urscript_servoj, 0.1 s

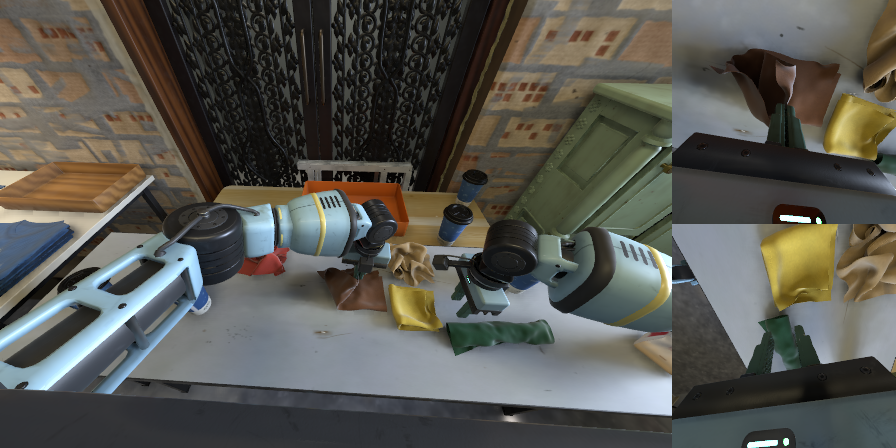R joints 86 58 -80 119 74 -87 -29, 409 -268 134, 0 0 -100, 100 -1 0, 30. L joints 98 -3 -100 64 80 -82 67, 504 -40 92, 0 10 -99, -3 -99 -10, 2. Torso joints 460. Base. Head 3 45. Camera 161 4 629, 71 4 -71, 5 -100 0
servoj([1.4973, 1.0102, -1.4046, 2.0698, 1.2836, -1.5108, -0.5115]) # right
rq_move(185) # right
servoj([1.7046, -0.0503, -1.7367, 1.1180, 1.4014, -1.4365, 1.1772]) # left
rq_move(251) # left
set_torso([0.460])
set_base([0.000, 0.000, 0.0000])
set_head([0.0536, 0.7863])

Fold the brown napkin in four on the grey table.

servoj([1.4968, 1.0108, -1.4045, 2.0697, 1.2836, -1.5097, -0.5120]) # right
servoj([1.6674, -0.1441, -1.7480, 0.9814, 1.3865, -1.4300, 1.1432]) # left
rq_move(255) # left
